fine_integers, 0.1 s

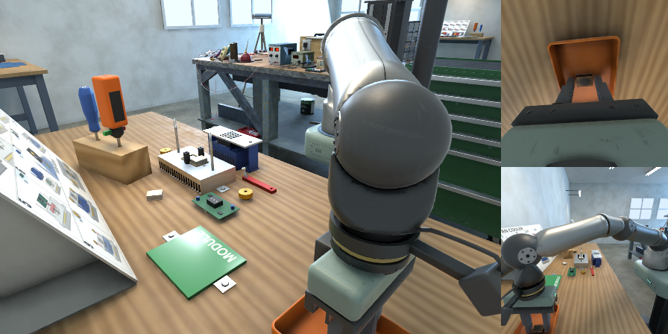R 658 385 21, 0 0 -100, 100 -2 0, 40. Base. Camera 875 474 321, -61 -67 -42, -73 68 -2
65793,38527,2144,-22384,-22023,-2,3974,0,0,0

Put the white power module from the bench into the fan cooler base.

65794,38527,3644,-22377,-22028,-1,4374,1,-18,0
